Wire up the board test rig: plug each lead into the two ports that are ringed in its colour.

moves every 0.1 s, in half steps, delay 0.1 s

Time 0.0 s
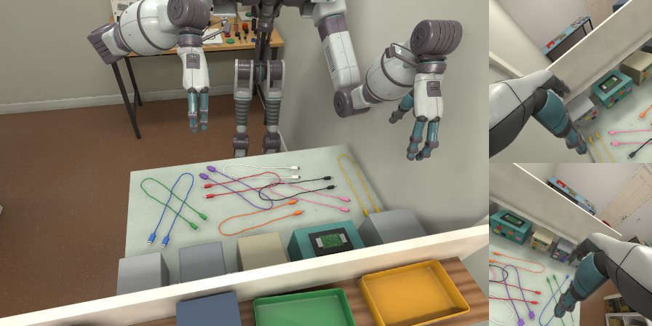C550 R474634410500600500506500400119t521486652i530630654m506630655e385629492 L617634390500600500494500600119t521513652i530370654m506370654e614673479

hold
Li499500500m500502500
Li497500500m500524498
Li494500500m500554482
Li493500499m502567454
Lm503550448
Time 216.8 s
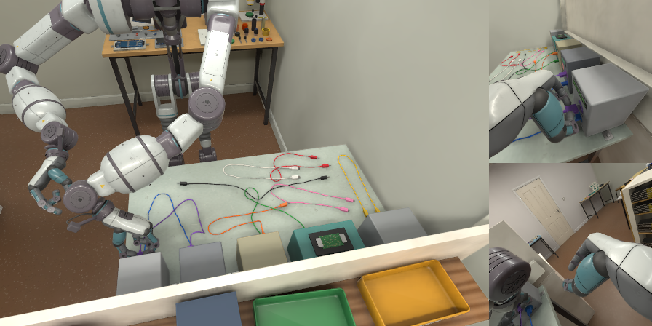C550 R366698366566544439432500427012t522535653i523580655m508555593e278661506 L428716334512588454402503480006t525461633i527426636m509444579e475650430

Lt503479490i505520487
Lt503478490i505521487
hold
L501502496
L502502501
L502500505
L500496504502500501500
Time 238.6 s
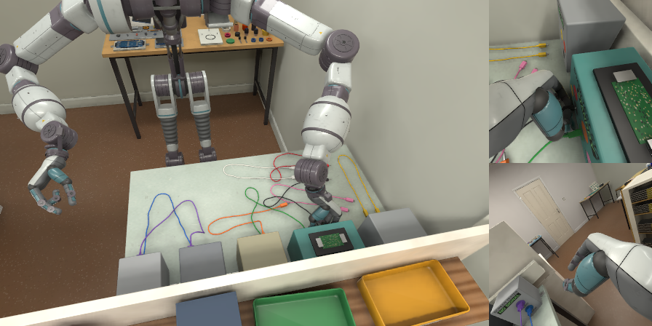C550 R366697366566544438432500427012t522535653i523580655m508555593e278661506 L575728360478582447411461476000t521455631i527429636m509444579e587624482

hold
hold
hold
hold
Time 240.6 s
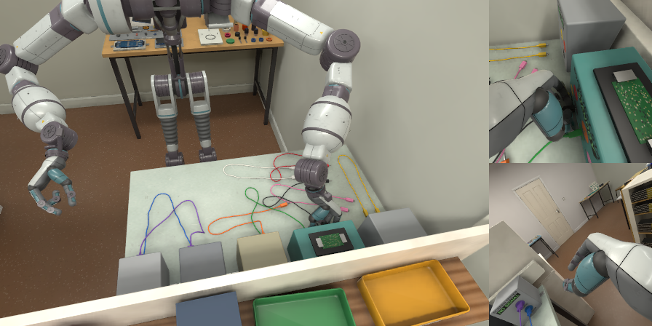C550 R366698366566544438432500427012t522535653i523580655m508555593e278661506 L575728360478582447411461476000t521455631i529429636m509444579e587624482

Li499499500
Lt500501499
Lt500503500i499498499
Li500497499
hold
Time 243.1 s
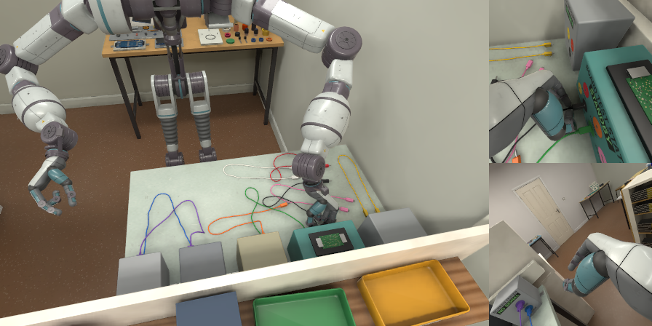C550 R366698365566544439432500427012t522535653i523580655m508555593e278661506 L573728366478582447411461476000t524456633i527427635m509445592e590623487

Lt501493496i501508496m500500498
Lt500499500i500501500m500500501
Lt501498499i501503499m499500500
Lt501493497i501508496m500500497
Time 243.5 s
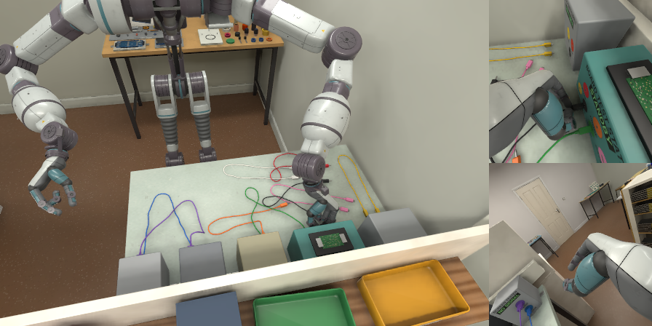C550 R366698365566544439432500427012t522535653i523580655m508555593e278661506 L574728366478582447411461476000t524453632i527430634m509445592e590623487

Lt502489495i502511494
Lt501491496i502510495m500500496
Lt501493497i502509496m500500496
Lt501494498i502508496m500500496
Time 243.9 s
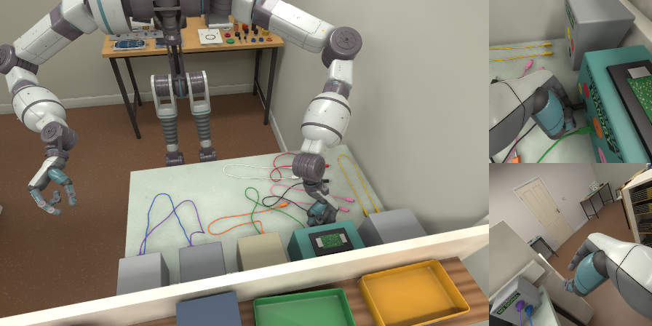C550 R366698365566544439432500427012t522535653i523580655m508555593e278661506 L574728366478582447411461476000t524452631i527430635m509445589e590623487

Lt501495499i501507497m500500496
Lt500497499i500506497m500500496
Lt500499500i500504498m500500496
L500502496
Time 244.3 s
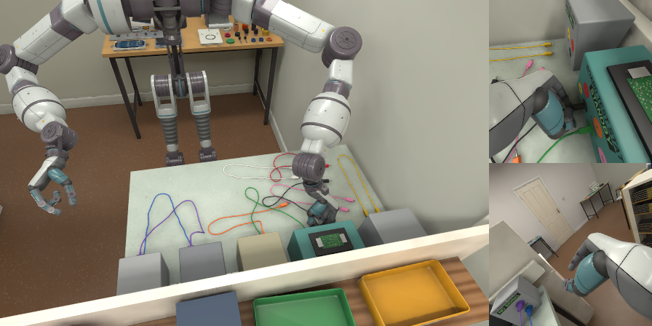C550 R366698365566544439432500427012t522535653i523580655m508555593e278661506 L574728366478582447411461476000t524452632i527431636m509445584e590623487

L499502491t500499500i500503499m500500499
L500502489t501500500i500502499m500500502
L500500487t501500500m500500504
L501500485m500500505
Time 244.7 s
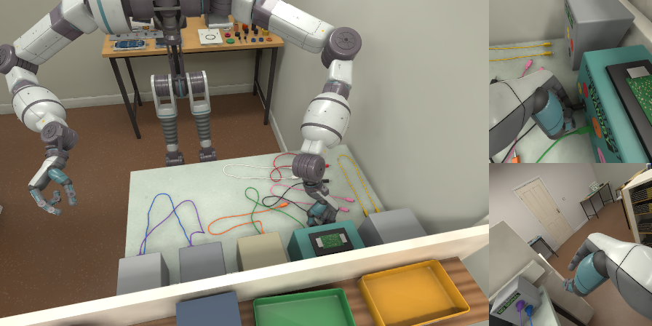C550 R366698366566544439432500427012t522535653i523580655m508555593e278661506 L574728365478582447411461476000t523452632i527430636m509445582e589624486

L502500484m500500504
L502500484t502500501m500500503
L501502485
L501502485t503499501i501503499m500500499
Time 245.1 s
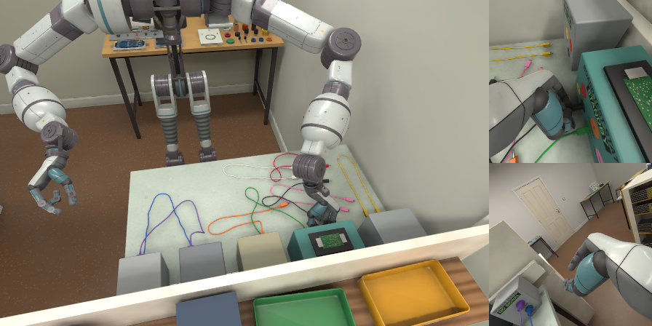C550 R366697366566544439432500427012t522535653i523580655m508555593e278661506 L574728364478582447411461476000t522452631i527430636m509445587e589624485

Li501504499m500500498
Li501504498m500500496e496494488
hold
Lm500500497
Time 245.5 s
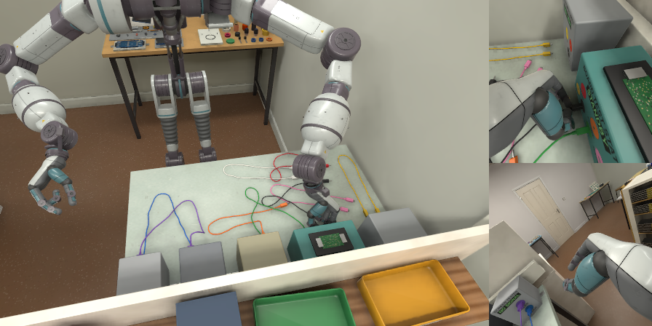C550 R366697366566544438432500427012t522535653i523580655m508555593e278661506 L574728364478582447411461476000t522452631i527430636m509445585e589624485

hold
Lt503498500
Li501505498m500499498
L502500490
L500500494
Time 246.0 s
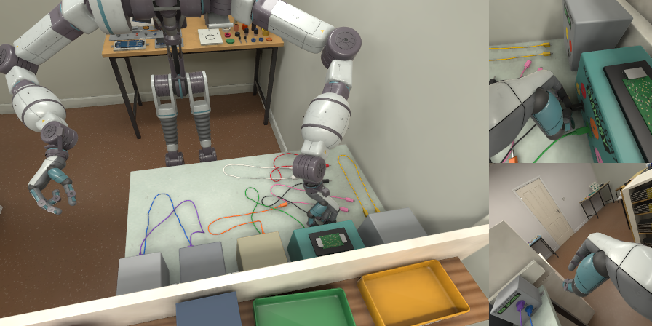C550 R366697366566544438432500427012t522535653i523580655m508555593e278661506 L574728364478582447411461476000t521452631i527430635m509445582e589623485

L501500498m500500499
L500502500t503499500i501504498
Lt502503501i500499499m500501505
Lt502508502i499493500m500502510
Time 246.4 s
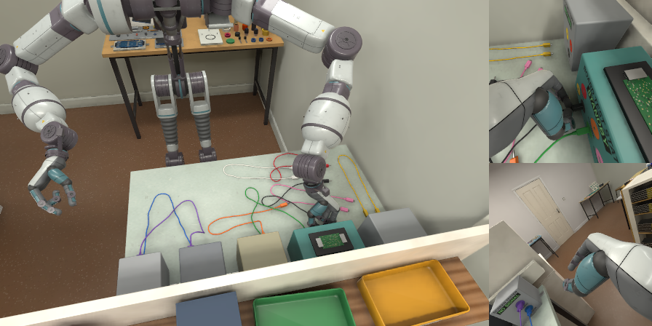C550 R366698365566544439432500427012t522535653i523580655m508555593e278661506 L574728365478582447411461476000t522452632i527430636m509444580e589623486

Lt501509502i498491500m500501511
Lt502509502
Li500497500m500499504
Lt500502500
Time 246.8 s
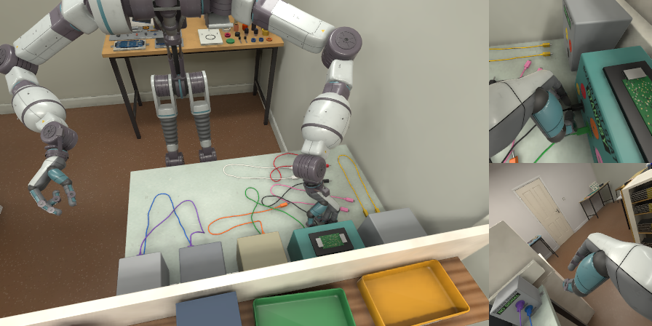C550 R366698365566544439432500427012t522535653i523580655m508555593e278661506 L574728364478582447411460476006t524461633i526422635m509446591e589623485

hold
Lt500499500
Lt500499500
hold
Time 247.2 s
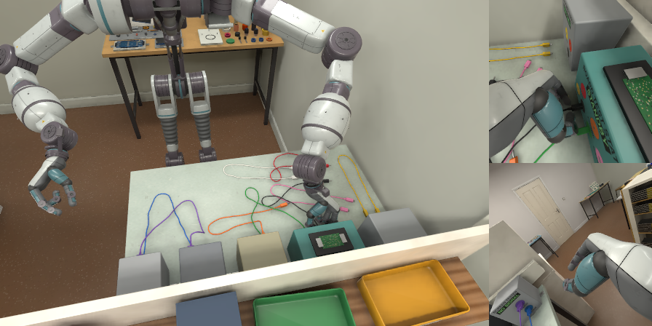C550 R366698366566544439432500427012t522535653i523580655m508555593e278661506 L574728364478582447411461476008t524462633i527422635m509445593e589623485

hold
L498482512t500503500i499497500
L495464526
L492450538503490497500
L494450545508480495500
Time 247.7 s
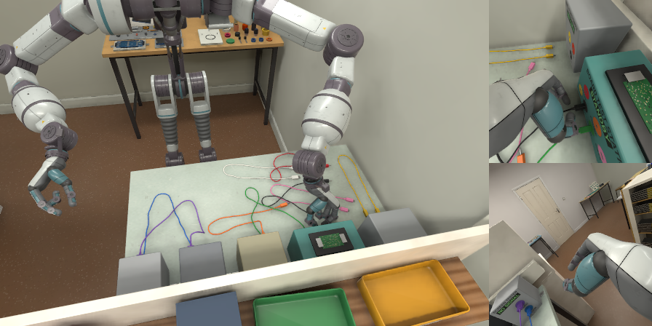C550 R366698365566544439432500427012t522535653i523580655m508555593e278661506 L573724368478582447411461476011t524464633i526419636m509445593e591622488

L508460546513470494500e505476504
L529476547517466494500
L543492544519462494500
L550500542519462494500
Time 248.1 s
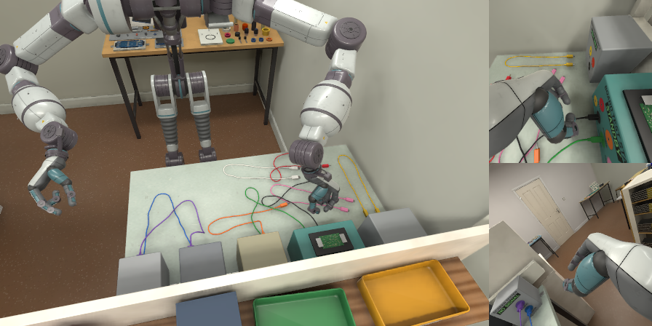C550 R366698365566544439432500427012t522535653i523580655m508555593e278661506 L577717377492587451417467455012t524465633i526419636m509445593e593617490

L554504539519462494500
L554504537519462494500e491498479
L552506537521462495500
L555506536520464497500
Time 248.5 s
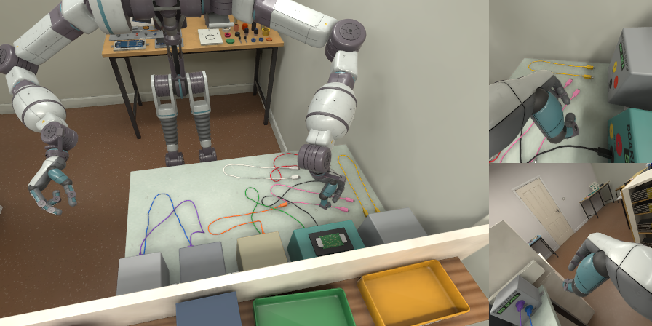C550 R366698366566544439432500427012t522535653i523580655m508555593e278661506 L588718386506592462431477431012t524465633i526419636m509445593e592618488

L555510536520464497500e490530488
L558512534520464499500e488546493
L554518533520464499500e483552489
L553522530519464501500e481544482
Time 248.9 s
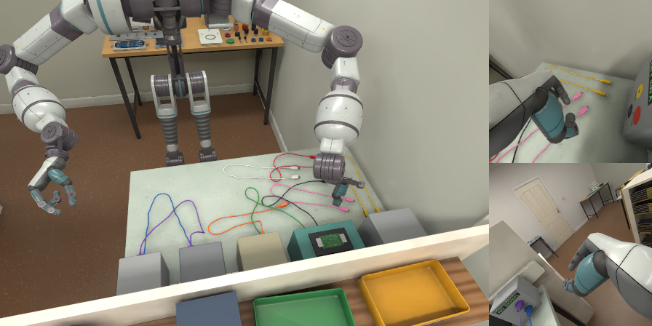C550 R366698365566544439432500427012t522535653i523580655m508555593e278661506 L600720394515596478450488414012t524465633i526419636m509445593e590622486

L548534531519466501500e476538472
L545538528519468501500
L535532520511478500500
L525532518506490500500
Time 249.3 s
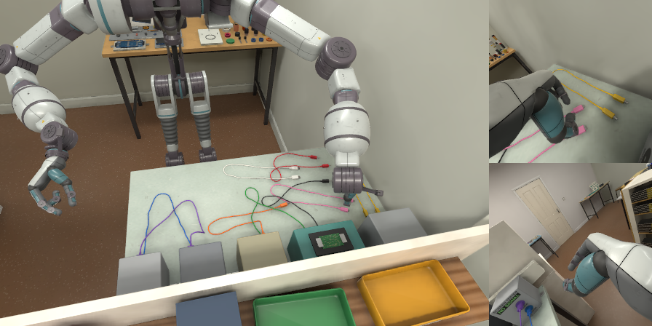C550 R366697365566544438432500427012t522535653i523580655m508555593e278661506 L609726400517598494472499404012t524465633i526419636m509445593e585630481

L515522512
L507506505500500500500
hold
hold
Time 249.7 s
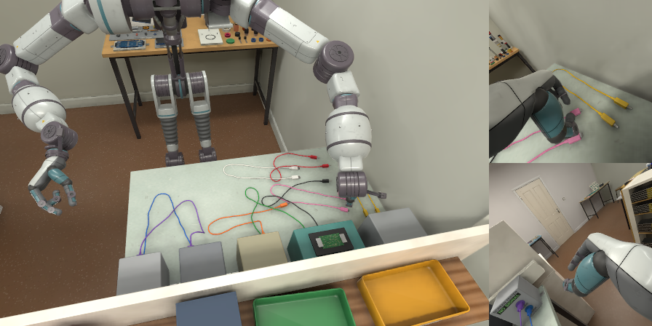C550 R366698366566544439432500427012t522535653i523580655m508555593e278661506 L612730402516599496474500403012t524465633i526419636m509445593e584633480

L500502500
hold
hold
L510508497500498500500
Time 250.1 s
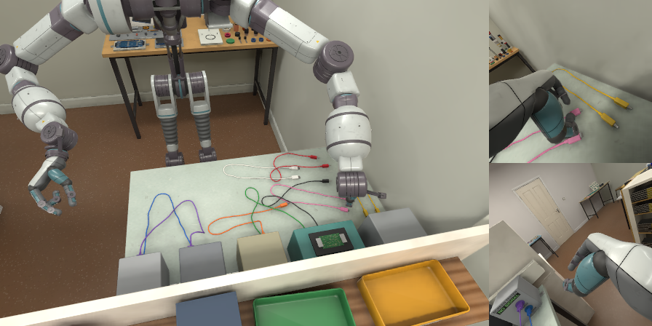C550 R366698365566544439432500427012t522535653i523580655m508555593e278661506 L612730402517599496474500403012t524465633i526419636m509445593e584633480

L519516494
L520524492500498500500
L513528494
L505526498501498498500
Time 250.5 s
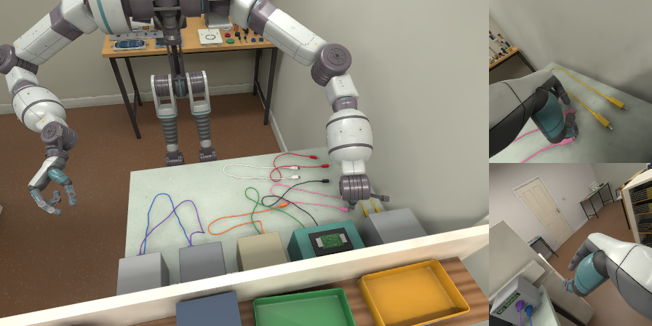C550 R366698365566544439432500427012t522535653i523580655m508555593e278661506 L615734401516599496475500403012t524465633i526419636m509445593e582634478

L503520499
L501510498
L500508500
hold
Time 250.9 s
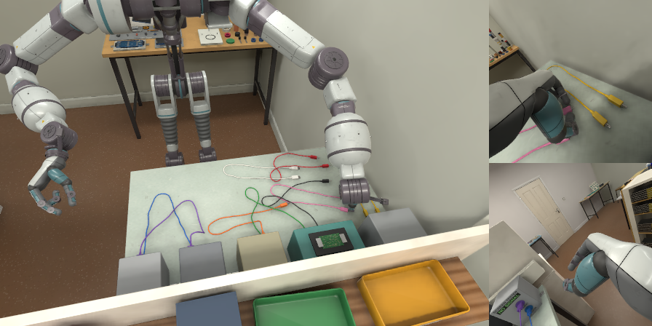C550 R366698366566544439432500427012t522535653i523580655m508555593e278661506 L616737401517598496476500403011t524464633i526419635m509445593e580637476

Lt500499501i500502500
Lt500496501i501505500
hold
Li501505500
L501506503500500500500i500505500
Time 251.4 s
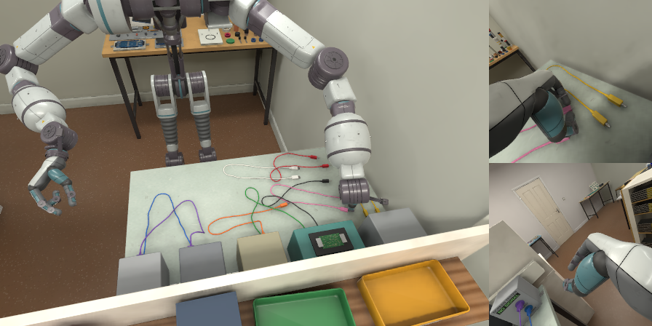C550 R366698366566544439432500427012t522535653i523580655m508555593e278661506 L615737401517598496476500403007t525462633i527423635m509445593e580637476

hold
Lt499498500i500505500
Lt499497500i500504500
Lt500501500i500499500
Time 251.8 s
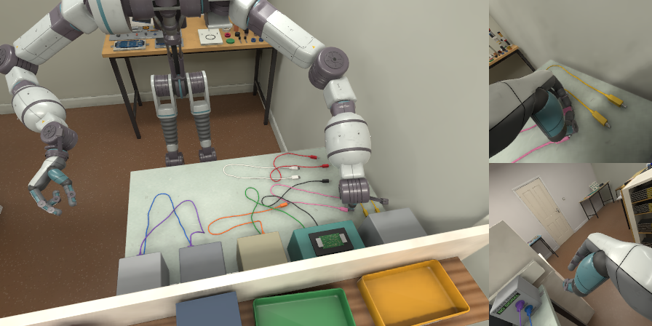C550 R366698366566544439432500427012t522535653i523580655m508555593e278661506 L615737401517598496476500403003t525460633i527428635m509445593e580637476

Lt500499500i500501499m500500499
Lt501497499i501504498m500501496
Lt501495499i501506498
Li501505498m500500496
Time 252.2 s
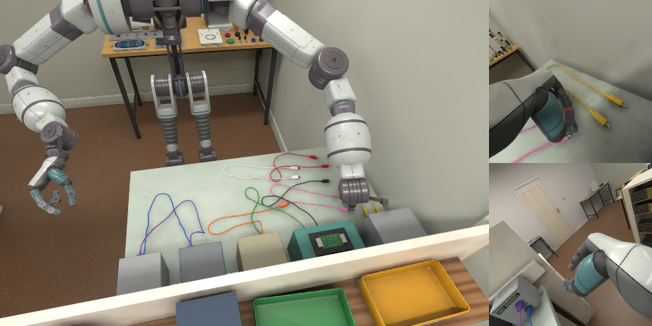C550 R366698366566544439432500427012t522535653i523580655m508555593e278661506 L615737401517598496476500403002t524459632i527429635m509446592e580637476

Lt501494499i501506498m500500496
Lm500500496
Lm500500496
Lt500494498m500500496
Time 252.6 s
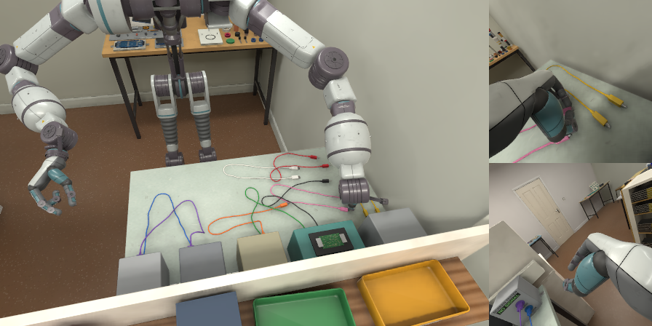C550 R366698366566544439432500427012t522535653i523580655m508555593e278661506 L615737401517598496476500403001t525459632i527429635m509446586e580637476

hold
L500496500i501506497m500500496
L500480500
L491460501500502500500t501495499m500499497
